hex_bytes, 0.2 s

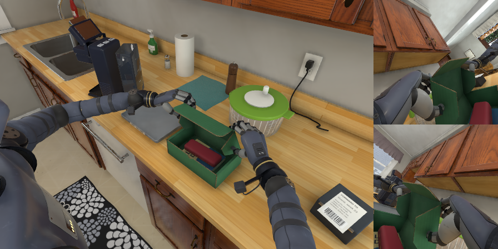R 144 523 527, -34 53 78, -6 -83 55, 50, tips 14 13 124, 21 78 126, 4 79 125, -12 73 122, -27 76 109. L -4 522 668, 79 54 -30, -55 83 4, 42, tips 14 -19 124, 21 -77 125, 4 -74 125, -13 -71 122, -27 -74 109. Base. Camera 685, -1 66 75, 100 1 0

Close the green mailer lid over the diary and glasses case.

86C78980277B77A7137AD80080080080080080080080080080080080080080080086E86F80588B7708DC8EE80A80880C800800800800800800800800800800800800800800800
